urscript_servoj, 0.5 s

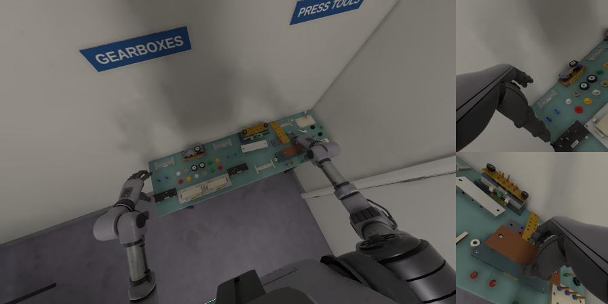R joints -10 37 83 44 -37 -7, 407 -519 85, 1 2 -100, 100 -1 0, 44, tips 15 16 124, 23 75 125, 5 75 125, -12 42 56, -28 39 51. L joints -14 14 123 22 -59 -7, 436 276 231, 21 -9 -97, -94 24 -23, 96, tips 15 12 123, 26 -105 124, 5 -106 125, -16 -106 122, -40 -102 103. Torso joints 646. Base. Camera 212 -19 933, 34 -12 -93, -35 -94 0
servoj([-0.1810, 0.6538, 1.4418, 0.7690, -0.6415, -0.1235]) # right
rq_move(137) # right
set_thumb([0.015, 0.016, 0.124]) # right
set_index([0.023, 0.075, 0.125]) # right
set_middle([0.005, 0.075, 0.125]) # right
set_ring([-0.012, 0.042, 0.056]) # right
set_little([-0.028, 0.039, 0.051]) # right
servoj([-0.2464, 0.2473, 2.1497, 0.3824, -1.0213, -0.1167]) # left
rq_move(0) # left
set_thumb([0.015, 0.012, 0.123]) # left
set_index([0.026, -0.105, 0.124]) # left
set_middle([0.005, -0.106, 0.125]) # left
set_ring([-0.016, -0.106, 0.122]) # left
set_little([-0.040, -0.102, 0.103]) # left
set_torso([0.646])
set_base([0.000, 0.000, 0.0000])

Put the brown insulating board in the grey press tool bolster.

servoj([-0.1580, 0.6310, 1.3964, 0.7792, -0.6296, -0.1675]) # right
rq_move(177) # right
set_thumb([0.019, 0.043, 0.118]) # right
set_index([0.022, 0.061, 0.123]) # right
set_middle([0.005, 0.062, 0.122]) # right
set_ring([-0.012, 0.043, 0.056]) # right
set_little([-0.028, 0.040, 0.051]) # right
